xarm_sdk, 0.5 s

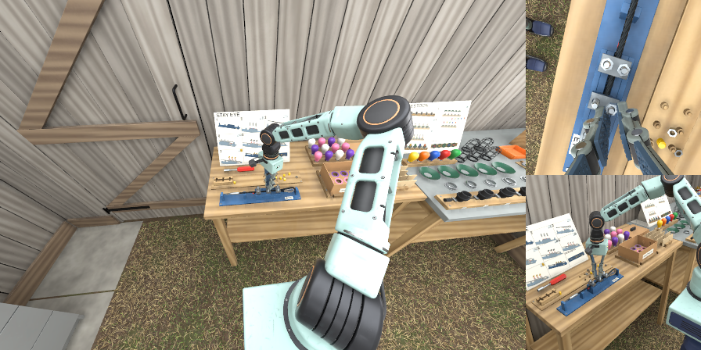R 540 31 81, 1 0 -100, 86 51 0, 12. Base. Camera -1 126 725, 68 -8 -73, -12 -99 0
arm.set_servo_cartesian([540.2, 30.9, 81.1, 179.7, 0.1, 120.9])
arm.set_gripper_position(75)
base.move(0.0, 0.0, 0.0)

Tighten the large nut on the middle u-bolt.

arm.set_servo_cartesian([544.6, 37.7, 82.1, 179.7, 0.2, 178.3])
arm.set_gripper_position(168)
